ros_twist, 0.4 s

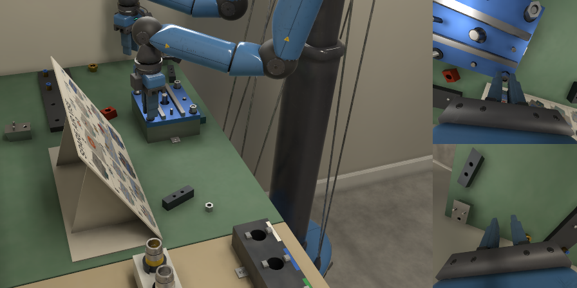R 293 -400 952, 0 0 -100, 87 50 0, 27. L 381 -26 952, 0 0 -100, -3 100 0, 16. Base. Camera 829 1117 1711, -41 -71 -58, -88 47 4

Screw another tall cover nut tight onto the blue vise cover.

right_twist: {linear: {x: 0.000, y: 0.000, z: 0.000}, angular: {x: 0.00, y: 0.00, z: 0.00}}
right_gripper: {position: 0.027}
left_twist: {linear: {x: 0.000, y: 0.000, z: 0.000}, angular: {x: -0.01, y: -0.02, z: -2.10}}
left_gripper: {position: 0.007}
cmd_vel: {linear: {x: 0.000, y: 0.000}, angular: {z: 0.000}}
